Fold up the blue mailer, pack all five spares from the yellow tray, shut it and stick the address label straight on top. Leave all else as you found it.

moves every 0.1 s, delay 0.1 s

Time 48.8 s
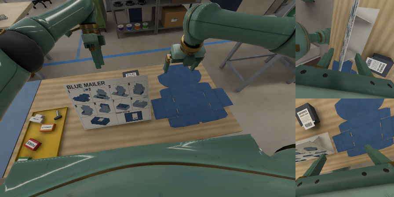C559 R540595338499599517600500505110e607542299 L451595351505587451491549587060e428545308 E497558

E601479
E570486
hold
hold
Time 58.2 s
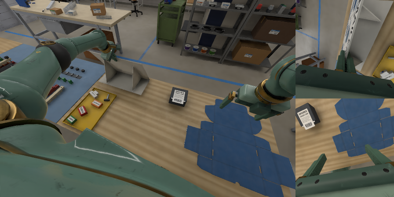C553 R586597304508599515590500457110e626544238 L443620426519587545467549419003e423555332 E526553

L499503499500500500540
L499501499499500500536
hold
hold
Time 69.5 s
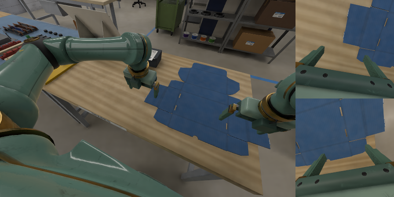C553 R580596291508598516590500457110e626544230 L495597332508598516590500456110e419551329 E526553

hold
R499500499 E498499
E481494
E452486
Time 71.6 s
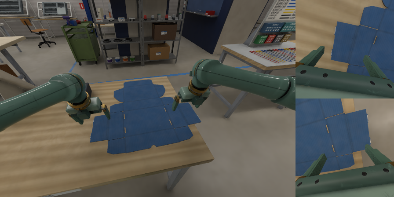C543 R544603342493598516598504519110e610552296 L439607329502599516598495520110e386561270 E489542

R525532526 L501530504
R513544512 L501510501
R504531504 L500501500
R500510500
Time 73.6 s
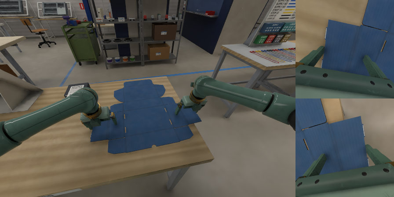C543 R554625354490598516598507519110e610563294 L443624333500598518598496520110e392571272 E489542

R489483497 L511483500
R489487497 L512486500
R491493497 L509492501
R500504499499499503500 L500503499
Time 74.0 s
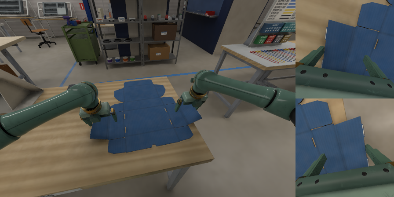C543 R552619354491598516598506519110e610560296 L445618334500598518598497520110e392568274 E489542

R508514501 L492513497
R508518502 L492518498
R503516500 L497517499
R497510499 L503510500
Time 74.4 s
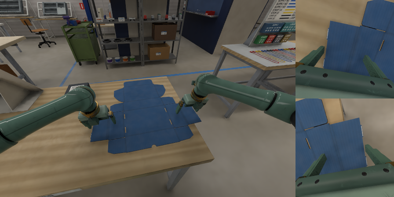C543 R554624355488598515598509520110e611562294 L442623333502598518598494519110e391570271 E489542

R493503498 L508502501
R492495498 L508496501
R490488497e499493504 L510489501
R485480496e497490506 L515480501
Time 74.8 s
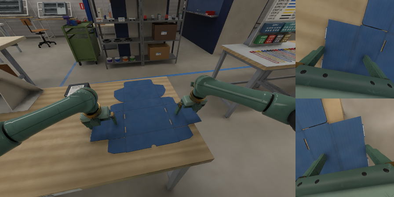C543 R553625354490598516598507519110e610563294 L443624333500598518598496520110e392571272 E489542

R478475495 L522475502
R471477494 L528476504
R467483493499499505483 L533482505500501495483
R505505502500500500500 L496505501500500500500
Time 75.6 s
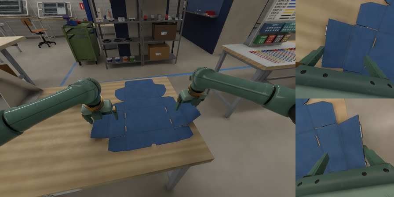C543 R550616354493598517598504518093e609558297 L446615334497598517598499520110e394565276 E489542

hold
L500499500
R501499499500500500517 L499499500
R510501502499500501500 L490501501500501498500
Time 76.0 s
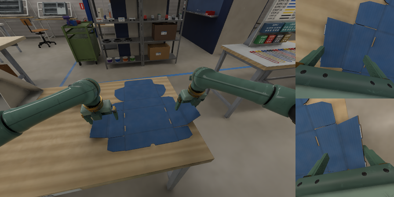C543 R550616354492598517598505518093e609558297 L446615334498598518598498520110e394566276 E489542

R519503506499500502500 L481504502501502495500
R515502504 L485503501
R505500501
hold
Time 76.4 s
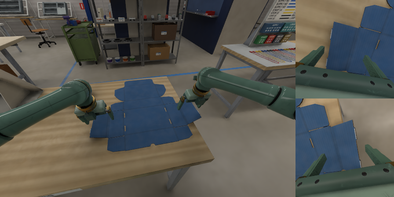C543 R556617356490598516598507518110e611559295 L440616335503598519598494519110e390567272 E489542

L500500500
hold
hold
hold
R497501499 L501506499
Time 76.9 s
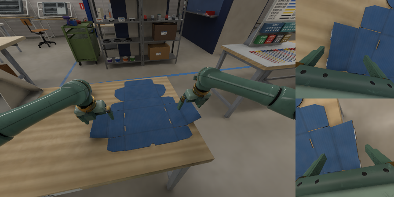C543 R556617356491598516598506518110e611559295 L440617335503598519598494519110e390567272 E489542

R494503498 L501513499499500499500
R493504498 L501516500
R492504498 L502515500500500500500
R490507498 L507512500
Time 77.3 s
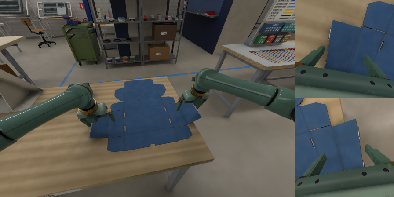C543 R554618355491598516598506518110e610559295 L440621335504598518598493519110e391570271 E489542

R490508497 L512507501
R493506498 L511499502
R495502499 L509492502
R494499498 L512487502
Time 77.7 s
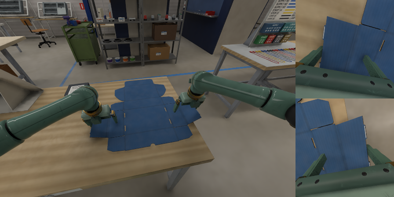C543 R551621355492598516598505518110e608561297 L444624336502598518598495519110e393571273 E489542

R493498498 L514486502
R489495498 L515487502
R485491497 L517488502
R483489496 L518489503
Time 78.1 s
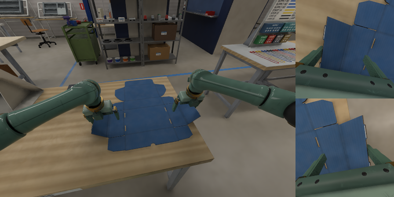C543 R548618355492598516598505518110e607560298 L447618337501598518598495519110e395568276 E489542

R484489496499500502491 L518489503500501498491
R484488497 L517488502500501497500
R485488497499500503487 L516487502501500497492
R486489497500500504500 L514489502501500497500
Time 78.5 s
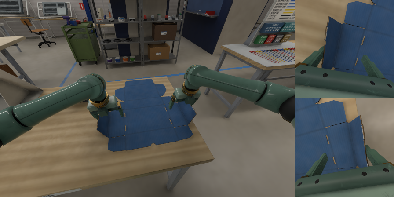C543 R542613353491598516598506518093e604558300 L454612338504598518598493518093e398565279 E489542

R489493497499500503460 L511493501500500497460
R503503500493499498500 L497502499493501499460
R518512503488499493460 L482511496486501502460
R525516505486499491460 L474516496484501503460
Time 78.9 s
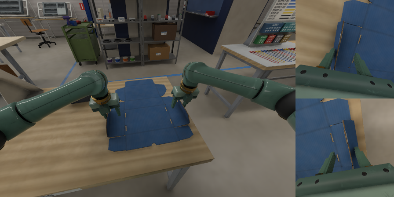C543 R541612353492599509598507518040e602557302 L455611338505599511598493518040e401564281 E489542

R525514504486499492487 L475515495485501503487
R516508502491500495500 L485508496490500502500
L495502499
hold
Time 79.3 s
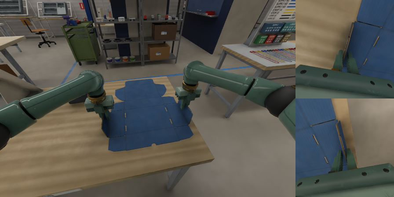C543 R549617354501600493598500518012e598557305 L447616336502600493598500518012e402563282 E489542

R500500499501500500488 L499500499500500500488
hold
L500500499
hold
R500500500500500500500
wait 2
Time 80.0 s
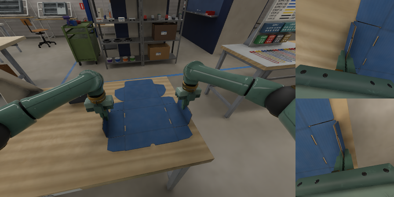C543 R549617354501600493598500518002e598557305 L447616336502600493598500518002e402563282 E489542

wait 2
R501493496512500502500 L501493495511500502500
R502485491523500504500 L502485491523500505500
R504482486528500505500 L502482486528501505500
R504484485528500505500 L502484485527501505500
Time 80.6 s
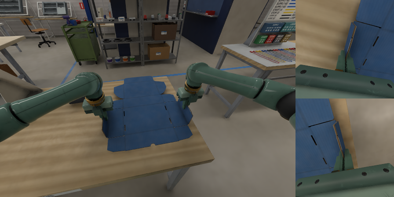C543 R549615353499600504598500518002e605557300 L447614335500600504598500519002e397562278 E489542

R504486485527500505500 L502487484527500506500
R504487484527500504500 L503489483527500506500
R505490482528500504500 L503490482528501506500e490515484
R503492483525500504500 L502492483524500505500
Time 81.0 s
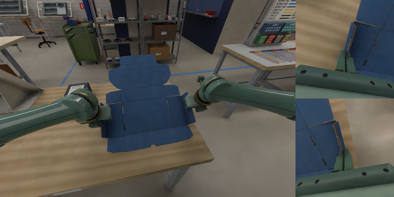C543 R551607346491587548598500518002e620557286 L448607328492587548598499518002e388564271 E489542

R496498495507500501500 L495499495507500502500
R487505510488500498500 L486505509489500499500
R483508517480500496500e473499535 L481508517480500497500
R482509515479501496500 L481509517479500497500
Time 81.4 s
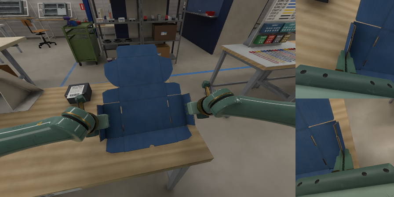C543 R549606343489579561598500518002e621558285 L447605325490579561598499518002e384566268 E489542

R483510513480501496500 L482510514480500497500
R484511512480500496500 L483511513480500497500
R484512512480500496500 L483512513480500497500
R483513511480501496500 L483512512480500497500
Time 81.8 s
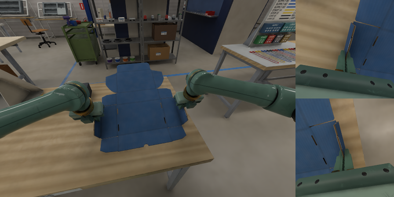C543 R541611350495596527598500518002e607557299 L439610332496596527598499518002e386562270 E489542

R484513509480500496500 L484513510480500497500
R485513507481500497518 L486512508482500497518
R489508504489500498500 L493507505489500499500
R492501501499500500538 L503501503498500500538
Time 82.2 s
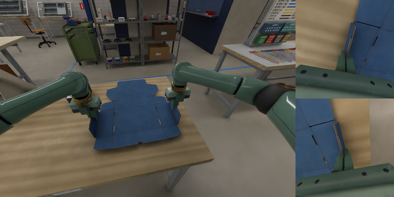C543 R534617354501600495598500518014e589558309 L432616336502600495598499518013e393561277 E489542

R484492496507501505500 L517493502508499498500
R474487494512501509532 L527487504515499496532
R468485494514501511500 L531485505518499495500
R469487494514501511482 L531487505517499495482
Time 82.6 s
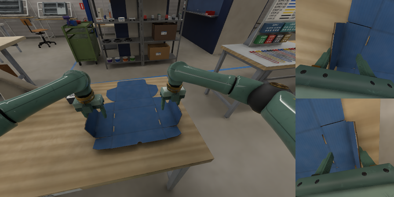C543 R527614353495600502598505517081e588558309 L438614338505600503598494518081e394562277 E489542

R474500495508501509500 L527501504510499495500
R480514496502501507500 L521514503504500494500
R488514498 L512513502501500496500
hold
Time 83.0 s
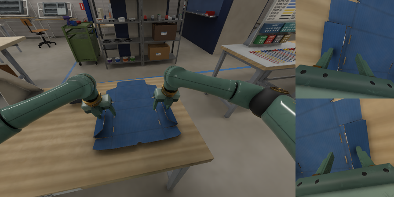C543 R516614351482597514597515517064e589562309 L449614340512597519597484517063e394566276 E489542

L501500499
hold
hold
hold
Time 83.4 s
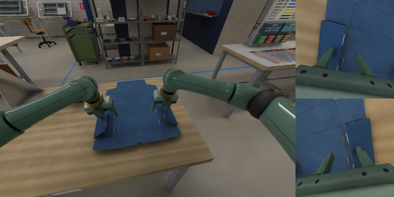C543 R514616351481597514597516517063e588563308 L450615340513597520597483517063e395567276 E489542

R503477501 L497477500
R506456505500500500515 L493456503500500500515
R505459519502500499500 L488458517502500502500
R502474537504500497518 L485473534502500504518
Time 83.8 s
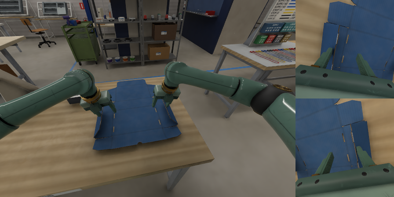C543 R516606352481597514597516517079e589558309 L449606340513597520597483517079e393561277 E489542

R498489550504500496500 L483489547503500505500
R497502553505500496513 L484502551504499506513
R498516546505501496500 L486516545504499506500
R498529535505501496500 L490528534504499505500
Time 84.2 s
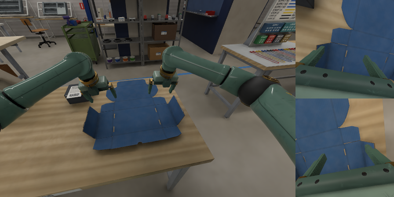C543 R516600372486597520598511518110e578554313 L442600359507597523598489517110e403557284 E489542

R499542517 L495541516
R500546501 L499546501
R501530496e502513497 L501531497
R500510498 L501510498501500501500
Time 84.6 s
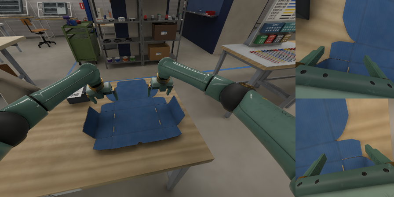C543 R515617380490597523598506517110e569562313 L440616367502597525598493518110e411564286 E489542

hold
hold
hold
hold
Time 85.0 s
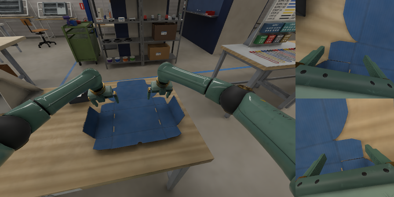C543 R515620380489597524598506517110e570563313 L440619367502597526598494518110e411565286 E489542

hold
L499500499
hold
L500499499
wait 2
R502509498 L502509497
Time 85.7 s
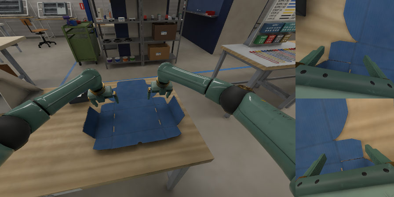C543 R515620380489597524598506517110e570563313 L440619367501597526598494518110e411565286 E489542

R504518497 L505518496
R503516498 L505516497
R499508499 L504507499
R493503498 L507502500
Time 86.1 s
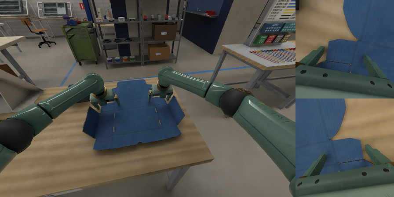C543 R516625380490597524598506518110e570565313 L441624366501597526598494518110e412568285 E489542

R489502497 L511502501
R490502497 L510502501
hold
R494502498500499502500 L505501501
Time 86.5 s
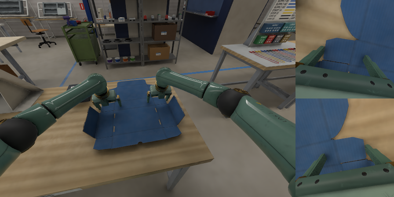C543 R514626379491597524598505517110e568566313 L443625366500597526598495518110e414568286 E489542

hold
R494500499 L505500501
R493495499 L505495501
R493489499 L506489501
